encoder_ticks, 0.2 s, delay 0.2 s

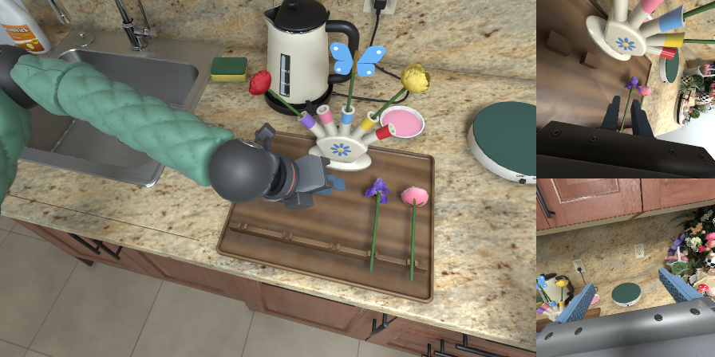R joints 29 47 39 138 -123 89 11, 537 -553 353, 100 2 -7, 3 -100 7, 110. L joints 96 27 -87 128 57 -65 -51, 615 -156 106, 49 -54 -68, 13 -73 67, 20. Torso joints 542. Camera 296 -197 631, 48 25 -84, 36 -93 -7
2373,2580,2487,3620,654,3065,2171,110,3140,2357,1060,3507,2697,1307,1472,20,542

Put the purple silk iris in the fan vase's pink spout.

2373,2580,2488,3620,654,3065,2171,110,3094,2354,1077,3448,2864,1444,1302,20,542
